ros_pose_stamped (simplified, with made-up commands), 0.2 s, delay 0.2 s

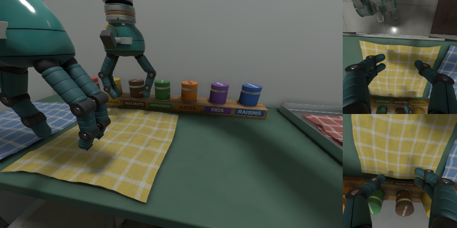R 534 84 77, 0 1 -100, 7 100 1, 63, tips 0 -41 146, 12 39 146, -12 40 147. L 355 135 78, 0 -2 -100, 24 97 -1, 63, tips 0 41 146, 12 -39 147, -12 -40 147. Base. Head -3 27. Camera 193 -5 182, 89 -5 -45, -5 -100 0
right_pose: {position: {x: 0.5336, y: 0.0836, z: 0.0769}, orientation: {x: 0.036, y: 0.999, z: 0.007, w: 0.001}}
right_gripper: {position: 0.0634}
right_thumb: {thumb_x: 0.0000, thumb_y: -0.0409, thumb_z: 0.1456}
right_index: {index_x: 0.0115, index_y: 0.0394, index_z: 0.1465}
right_middle: {middle_x: -0.0115, middle_y: 0.0397, middle_z: 0.1468}
left_pose: {position: {x: 0.3546, y: 0.1346, z: 0.0779}, orientation: {x: 0.120, y: 0.993, z: -0.007, w: 0.002}}
left_gripper: {position: 0.0633}
left_thumb: {thumb_x: 0.0000, thumb_y: 0.0408, thumb_z: 0.1457}
left_index: {index_x: 0.0115, index_y: -0.0395, index_z: 0.1466}
left_middle: {middle_x: -0.0115, middle_y: -0.0397, middle_z: 0.1466}
base: {forward: 0.0000, left: 0.0000, turn_left: 0.000}
head: {pan: -0.052, tilt: 0.470}

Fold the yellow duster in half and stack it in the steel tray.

right_pose: {position: {x: 0.5366, y: 0.0811, z: 0.0509}, orientation: {x: 0.056, y: 0.998, z: 0.007, w: 0.005}}
right_gripper: {position: 0.0640}
right_thumb: {thumb_x: 0.0000, thumb_y: -0.0412, thumb_z: 0.1456}
right_index: {index_x: 0.0115, index_y: 0.0398, index_z: 0.1465}
right_middle: {middle_x: -0.0115, middle_y: 0.0401, middle_z: 0.1468}
left_pose: {position: {x: 0.3564, y: 0.1332, z: 0.0516}, orientation: {x: 0.120, y: 0.993, z: -0.007, w: 0.002}}
left_gripper: {position: 0.0640}
left_thumb: {thumb_x: 0.0000, thumb_y: 0.0411, thumb_z: 0.1457}
left_index: {index_x: 0.0115, index_y: -0.0399, index_z: 0.1467}
left_middle: {middle_x: -0.0115, middle_y: -0.0401, middle_z: 0.1466}
base: {forward: 0.0000, left: -0.0001, turn_left: 0.000}
